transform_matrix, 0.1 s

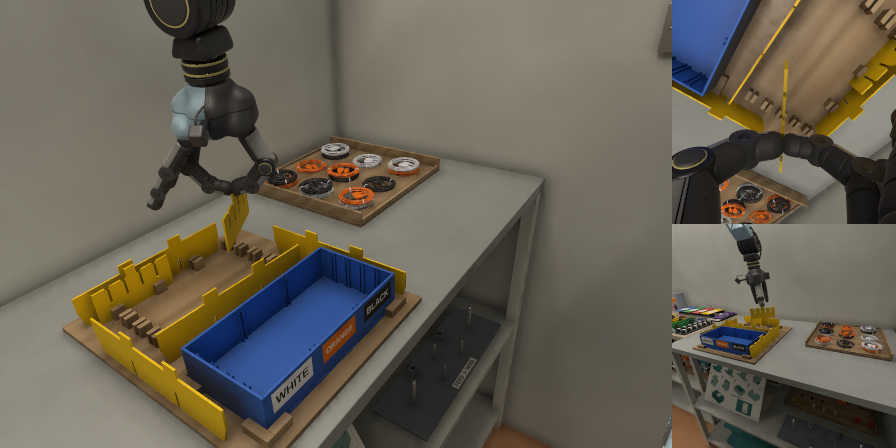R 766 108 1032, 8 -9 -99, 78 63 1, 0, tips 0 -12 158, 30 111 168, 0 7 160, -30 111 168. Base. Camera 180 476 1339, 62 -62 -49, -73 -68 -5
matrix: -0.626 0.775 0.084 0.766 0.770 0.631 -0.089 0.108 -0.122 0.009 -0.992 1.032; gripper: 0.000; thumb: 0.000 -0.012 0.158; index: 0.030 0.111 0.168; middle: 0.000 0.007 0.160; ring: -0.030 0.111 0.168
base: 0.000 0.000 0.000

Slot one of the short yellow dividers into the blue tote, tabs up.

matrix: -0.750 0.654 0.094 0.735 0.650 0.756 -0.074 0.108 -0.120 0.006 -0.993 1.031; thumb: 0.000 0.000 0.150; index: 0.030 0.110 0.168; middle: 0.000 -0.011 0.148; ring: -0.030 0.110 0.168
